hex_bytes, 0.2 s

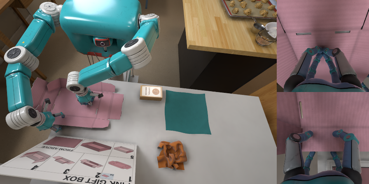R -399 708 184, 1 98 19, 65 13 -75, 70, tips 0 -42 123, 41 0 123, 0 42 123, -42 0 123. L -245 713 303, 0 100 -1, 61 -1 -79, 3, tips 0 8 123, 8 0 123, 0 -9 123, -8 0 123. Base. Camera 1488, 4 88 47, 100 -5 0

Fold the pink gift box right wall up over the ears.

8097F180E800800800713800800800800800800800800800800800800800800800800800800F1E800800800800800800800800800800800800800800800
